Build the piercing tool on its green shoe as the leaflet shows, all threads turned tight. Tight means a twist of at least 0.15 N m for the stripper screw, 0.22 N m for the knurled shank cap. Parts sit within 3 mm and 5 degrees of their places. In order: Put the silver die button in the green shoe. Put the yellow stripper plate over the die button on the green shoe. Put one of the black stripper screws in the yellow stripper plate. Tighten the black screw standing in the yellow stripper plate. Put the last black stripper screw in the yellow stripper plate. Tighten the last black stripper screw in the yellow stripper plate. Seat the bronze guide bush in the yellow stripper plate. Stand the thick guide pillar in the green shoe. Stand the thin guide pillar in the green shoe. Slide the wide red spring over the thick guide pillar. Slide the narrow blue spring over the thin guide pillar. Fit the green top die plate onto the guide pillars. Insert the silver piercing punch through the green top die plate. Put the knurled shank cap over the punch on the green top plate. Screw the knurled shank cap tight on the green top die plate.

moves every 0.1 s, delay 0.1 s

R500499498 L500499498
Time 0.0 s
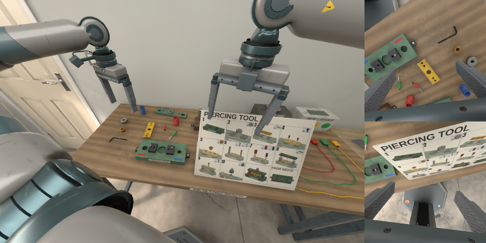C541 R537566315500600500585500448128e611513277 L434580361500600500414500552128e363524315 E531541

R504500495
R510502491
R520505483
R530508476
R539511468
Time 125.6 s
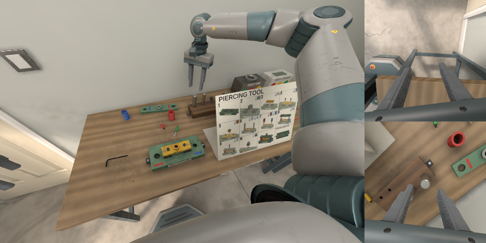C548 R517596392500600500416500555052e590524346 L357610281500600500452500588060e334540198 E483548

hold
hold
R500499499
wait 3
R501508499
R502517499
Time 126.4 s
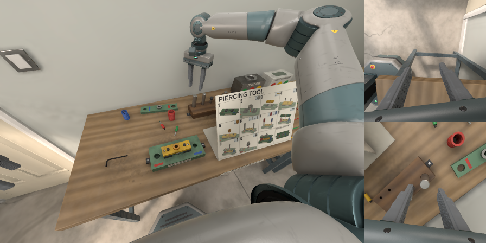C548 R517596391500600500416500555052e589524346 L357610281500600500452500588060e334540199 E483548

R502530499
R502537499e500516504
R502541499e499516504
R502539499e497517505
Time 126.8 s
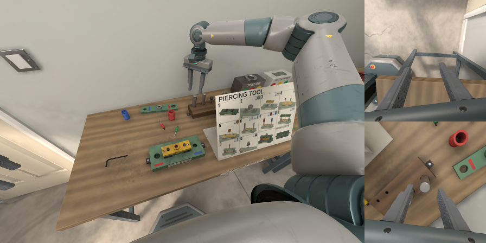C548 R517604391500600500416500555052e590528347 L357610281500600500452500588060e334540199 E483548

R501533499
R501525499
R501515499
hold
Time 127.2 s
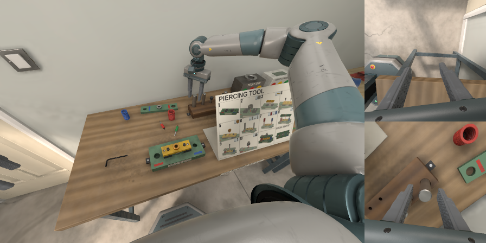C548 R517615391500600500416500555052e589532348 L357609281500600500452500588060e334540198 E483548

hold
hold
hold
R501499500501500500460
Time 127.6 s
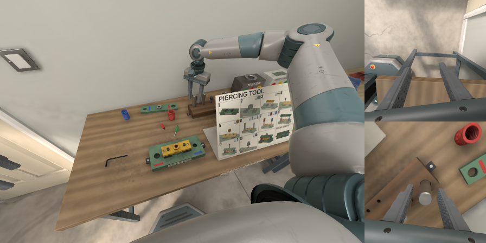C548 R517617391500600500416500555052e589533348 L357609281500600500452500588060e334540199 E483548

R501499500500500500460
R501499500500500500469
hold
R501494499
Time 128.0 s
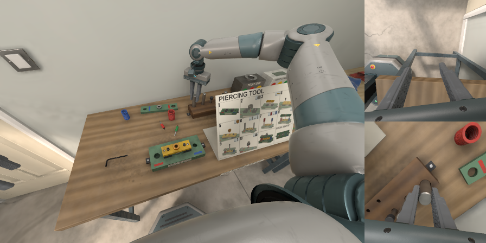C548 R517617391500600500416500555025e589533348 L357609281500600500452500588060e334540199 E483548

R501485499
R501469499
R500452499
R496443491
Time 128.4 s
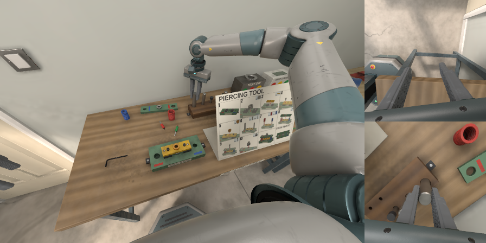C548 R518612391500600500416500555025e590532347 L357609281500600500452500588060e334540198 E483548

R489446478501499500500
R480457462500498500500
R473470450500497500500e492478496
R469480443500497500500e488481498
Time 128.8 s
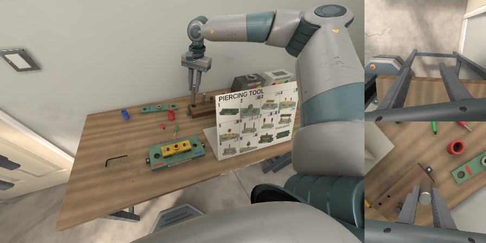C548 R513596384500600501416500554025e589524345 L357609281500600500452500588060e334540198 E483548

R468486440500497500500e485482499
R467490440500497500500e481484500
R467491439499496500500e477485501
R467493439e473486502
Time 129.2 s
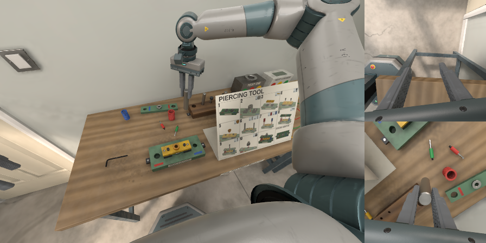C548 R502592366500600501414500551025e586518345 L357609281500600500452500588060e334540198 E483548

R467495439499496501500e470486502
R467496439e467484501
R467497439500497501500
R467498439500497500500
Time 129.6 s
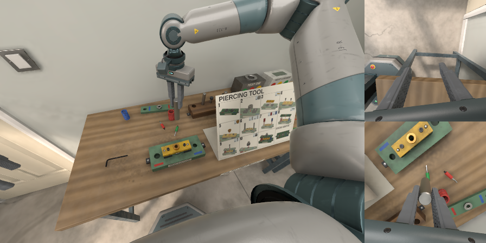C548 R491591346500600500412500547025e577512345 L357609281500600500452500588060e334540199 E483548

R467499439500496500500
R467502439
R467505440499496500500
R470514443499496500500
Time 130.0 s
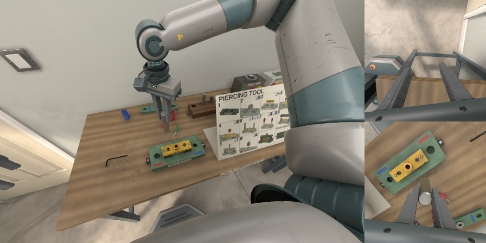C548 R480592327500600501410500544025e563507345 L357609281500600500452500588060e335540199 E483548

R474524450499496500500
R480531461500497501500
R488531475500497501500
R495524487
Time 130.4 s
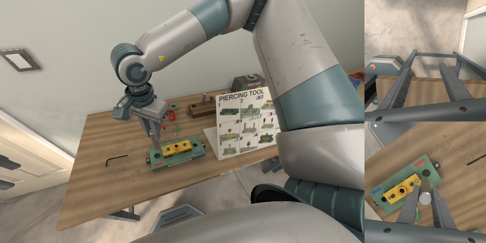C548 R471600312500600501409500540025e547507345 L357609281500600500452500588060e335540199 E483548

R500513495
hold
hold
R501498499
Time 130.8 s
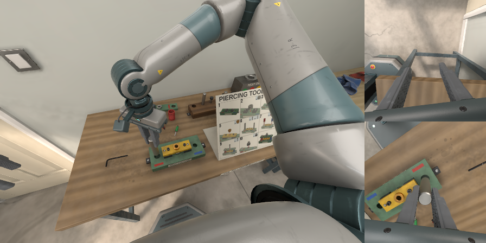C548 R470605310500600500408500539025e542510346 L357609281500600500452500588060e335539199 E483548

hold
R501500499
R501507500
R501514500
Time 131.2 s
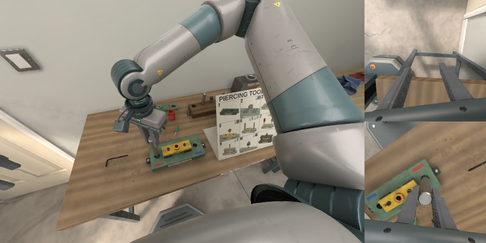C548 R470605310500600500408500539025e542510346 L357609281500600500452500588060e335540199 E483548

R501517500
R501515499
R501515499
R501516499e494510503
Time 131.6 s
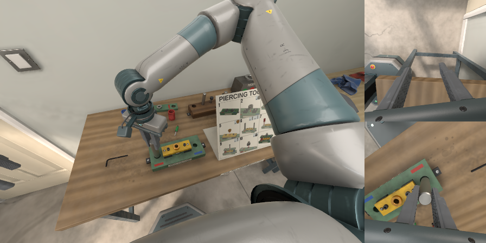C548 R470611310500600501408500539025e541514347 L357609281500600500452500588060e335540199 E483548

R502516499500500500500e494510503
R501515500e496509503
R501509499e497507502
Re498504501
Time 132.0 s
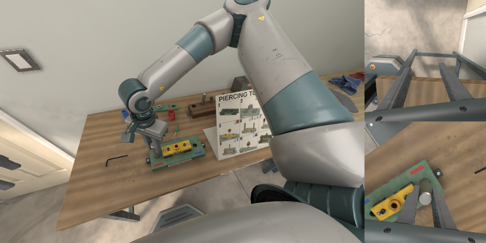C548 R470617310500600500408500539025e539517348 L357610281500600500452500588060e335540199 E483548

hold
hold
hold
R501501499500500500521
hold
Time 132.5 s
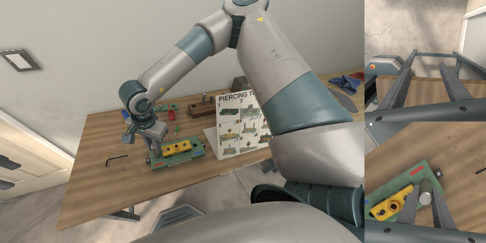C548 R470617310500600501408500539025e538518349 L357609281500600500452500588060e335540199 E483548

hold
hold
R502498500
R502489500
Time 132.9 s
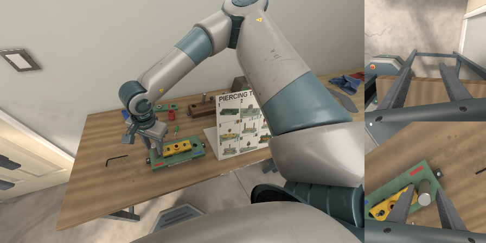C548 R470617310500600501408500539046e538518349 L357609281500600500452500588060e335540199 E483548

R502478500
R502462502
R506452506
R516456520500501500500
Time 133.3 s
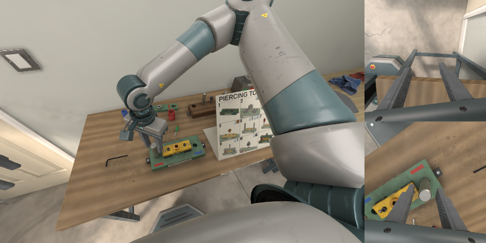C548 R470612310500600500408500539046e540515348 L357609281500600500452500588060e335540199 E483548

R527468535499502500500
R536482548499503500500e558502503
R541491554500504500500e559506502
R542495556500504500500e557509500
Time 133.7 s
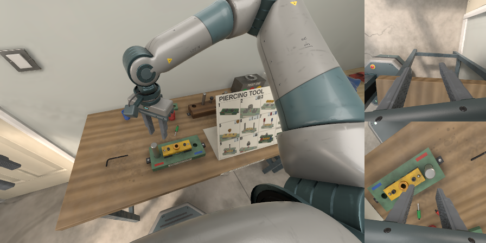C548 R477600319500600500409500541046e554510347 L357609281500600500452500588060e335540199 E483548

R542496556
R541496556501503500500
R541496556501503500500
R542497556501504500500
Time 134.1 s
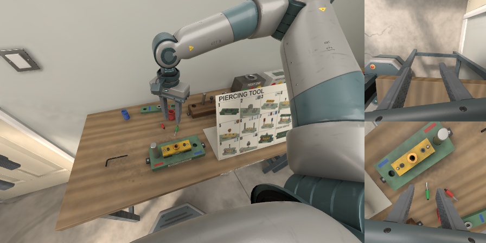C548 R490599338500600499410500544046e573513347 L357609281500600500452500588060e334540199 E483548

R542497556
R542496556501503500500
R542496556501503499500e530510494
R542496556501504499500e525508494
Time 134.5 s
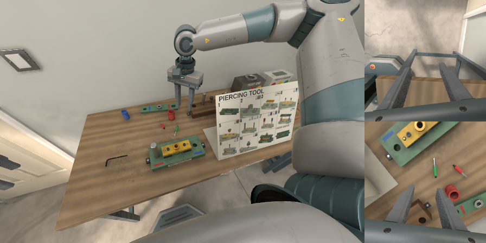C548 R503598356500600500412500547046e587518345 L357609281500600500452500588060e334540199 E483548

R542496556500504499500e521508495
R541496556501504500500e518509496
R542496556501503500500e514509497
R541496554501503500500
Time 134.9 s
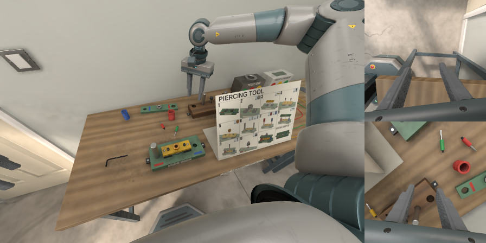C548 R516597374500600499414500551046e595521343 L357609281500600500452500588060e334540199 E483548

R538497551501503500500
R531497541
R523498531501502500500
R514498518
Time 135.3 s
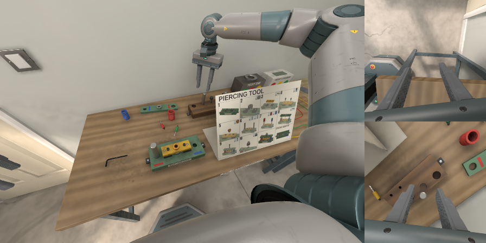C548 R528596391500600499416500554046e598524342 L357609281500600500452500588060e334540199 E483548

hold
hold
hold
R501499499
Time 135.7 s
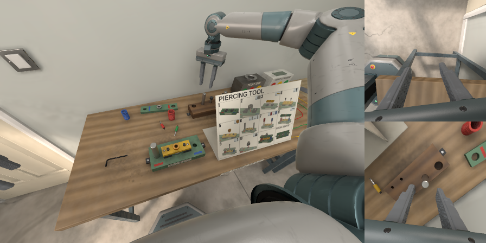C548 R532595396500600500416500555046e598525342 L357609281500600500452500588060e334540199 E483548

hold
R501504499
R501512499
R501523499
R501533500
R501539500
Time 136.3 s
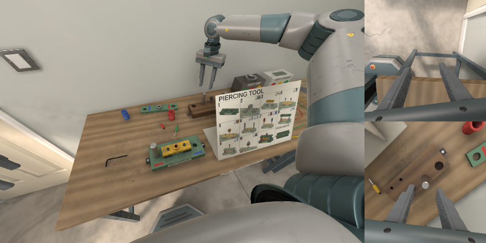C548 R532599396500600500416500555046e599526343 L357609281500600500452500588060e334540199 E483548

R501541499
R501537499
R501529499e497511504
R501520499
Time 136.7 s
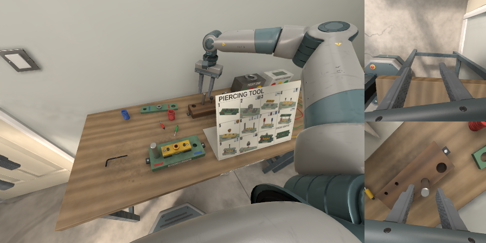C548 R532611396500600500416500554046e599532344 L357609281500600500452500588060e334540198 E483548

R501510499
hold
hold
hold
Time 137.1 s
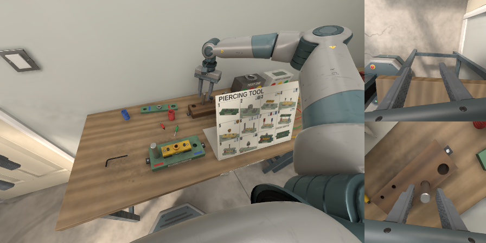C548 R532617396500600500416500555046e599534344 L357609281500600500452500588060e334540199 E483548

R501499499500500500460
R501499499500500500460
R501499499500500500475
hold
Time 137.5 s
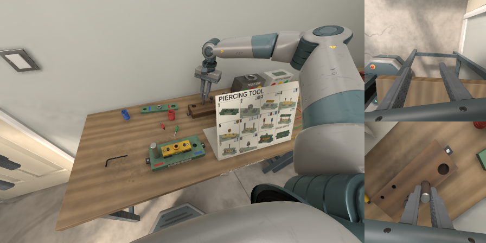C548 R532617396500600500416500555019e599534344 L357609281500600500452500588060e334540199 E483548

R501497499
R501488499
R501476499
R500457499
R498443497
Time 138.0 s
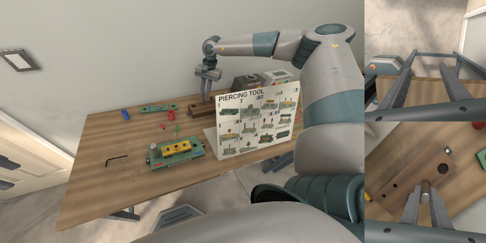C548 R532613396500600500416500555019e599533344 L357609281500600500452500588060e334540198 E483548

R486443488
R472453476
R459471462e479477502
R452484453e477482504
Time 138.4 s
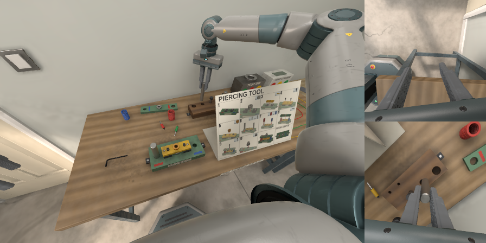C548 R527597392500600500416500555019e597525343 L357609281500600500452500588060e334540198 E483548

R452492446e477484504
R456496441
R465497436
R473499432
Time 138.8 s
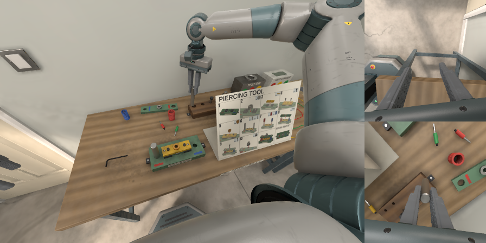C548 R511594375500600501416500555019e591519343 L357610281500600500452500588060e334540198 E483548

R484502429
R495507427e500491496
R505512427
R514516428499500500500
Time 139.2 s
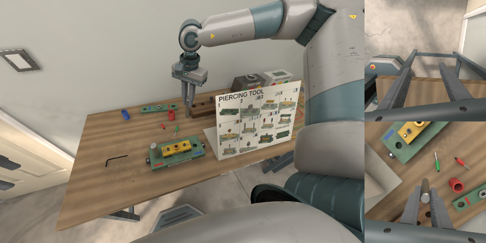C548 R505595352500600501416500554019e589516343 L357609281500600500452500588060e334540199 E483548

R520519432
R523520438
R521517449e509503498
R517513461e506502498
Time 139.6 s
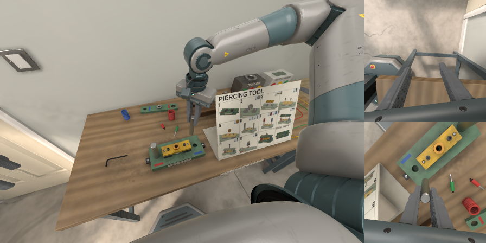C548 R511602331500600501416500554019e592515342 L357609281500600500452500588060e334540199 E483548

R511507476e503501499
Re501502500
hold
hold
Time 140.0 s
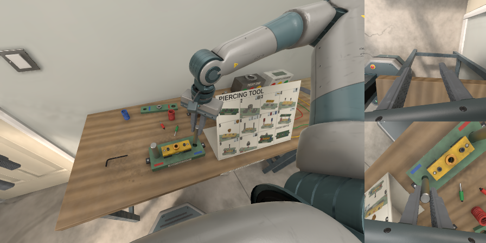C548 R514605323500600500416500555019e594516341 L357609281500600500452500588060e334540199 E483548

hold
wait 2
R502508499
R502515499
R502519499
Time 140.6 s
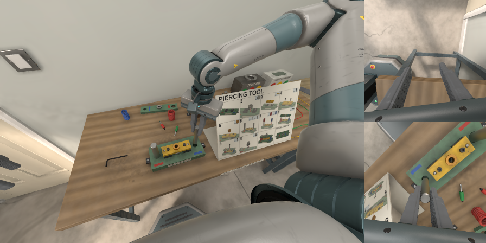C548 R514606323500600500416500555019e594516341 L357609281500600500452500588060e334540199 E483548

R502517499
R501516499
R501517499e496510505
R501517499e496510505
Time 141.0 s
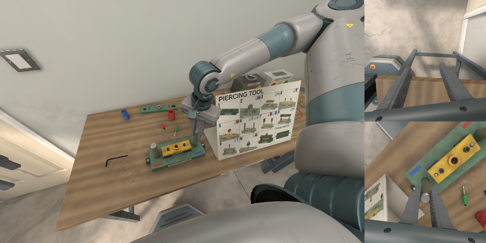C548 R514612323500600500416500554019e593520343 L357609281500600500452500588060e334540199 E483548

R501515500e497508504
R501509499
hold
hold
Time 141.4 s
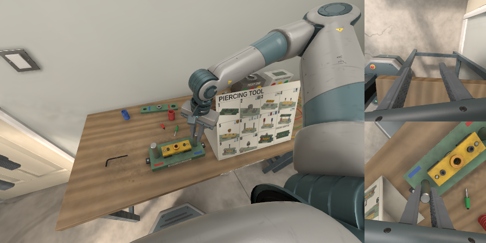C548 R514617323500600500416500554019e592523345 L357609281500600500452500588060e334540199 E483548

hold
R501501499500500500540
R501501499500500500540
R502501500500500500540
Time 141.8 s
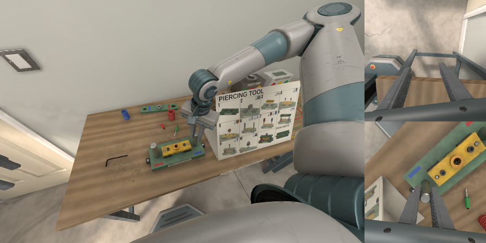C548 R514617323500600500416500555037e592523345 L357609281500600500452500588060e334540199 E483548

R502500500500500500514
hold
R501499499
R501497499
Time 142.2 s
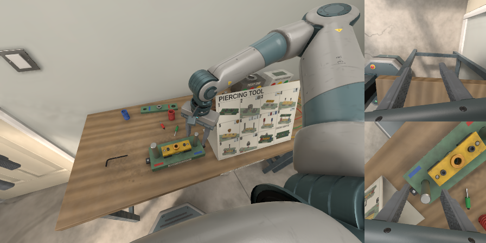C548 R514617323500600500416500554066e592523345 L357609281500600500452500588060e334540199 E483548

R501489499
R501478500
R500462501
R497451506
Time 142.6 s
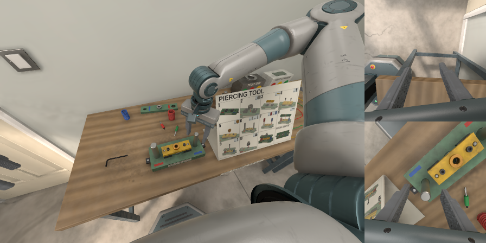C548 R514613323500600500416500555066e592522344 L357609281500600500452500588060e334540199 E483548

R488456520e499477492
R478471536e487487500
R469490550e476499509
R465502557e470508514
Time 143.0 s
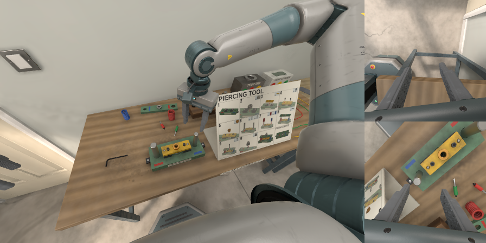C548 R509601331500600500416500555066e592515342 L357609281500600500452500588060e334540199 E483548

R465510559e467513516
R465514559e465515516
R466516558e463517516
R466518557e462519515
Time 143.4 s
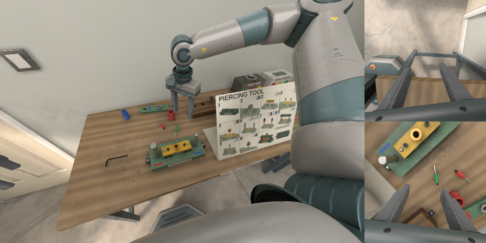C548 R498603350501600499416501554066e582517346 L357609281500600500452500588060e334540199 E483548

R467518555e461520514
R469518552e462519512
R475515543
R481512533
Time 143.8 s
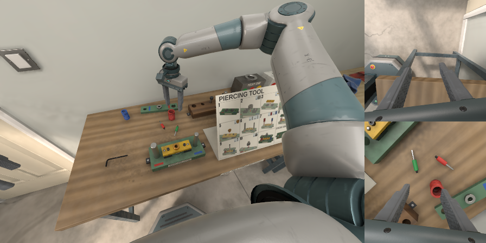C548 R487609368501600499416501555066e570523350 L357609281500600500452500588060e335540199 E483548

R490507520
hold
hold
hold
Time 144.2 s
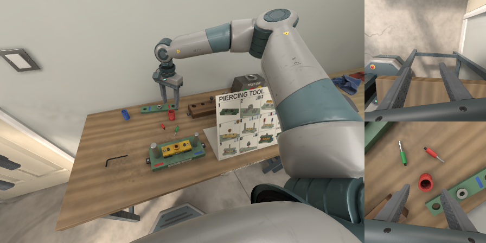C548 R483612374501600500416501555066e564526352 L357609281500600500452500588060e335540198 E483548

hold
R500510499
R500521499
R501535499
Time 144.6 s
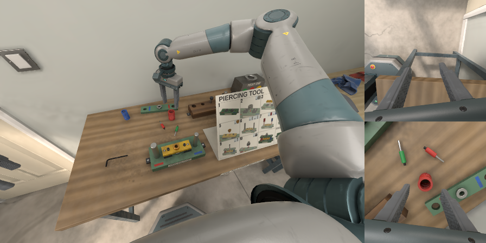C548 R483613375500600500416500555066e564527352 L357609281500600500452500588060e335540199 E483548

R501541499500500501500
R501539499
R501531499
R501519499
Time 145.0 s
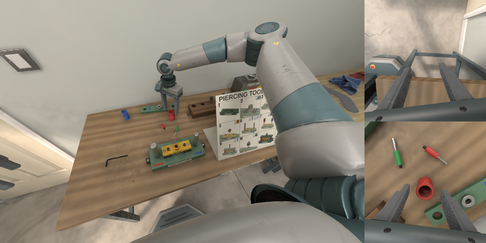C548 R483626374500600500416500554066e563533354 L357609281500600500452500588060e335540199 E483548

R501509499
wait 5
R502499500
hold
hold
